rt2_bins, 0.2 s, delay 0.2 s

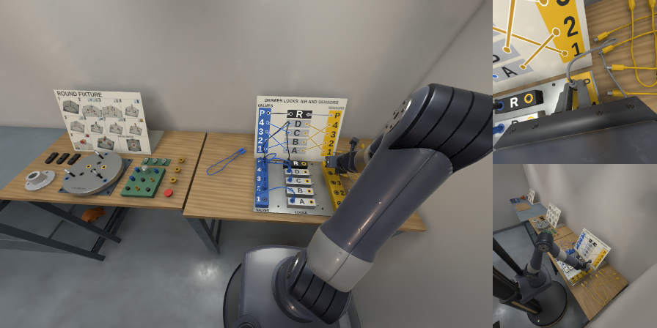R 530 -196 66, 62 0 -78, 0 -100 0, 13. Base. Camera 17 157 663, 63 4 -78, 6 -100 0

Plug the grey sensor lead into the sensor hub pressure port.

0 128 128 123 128 128 128 255 128 128 128
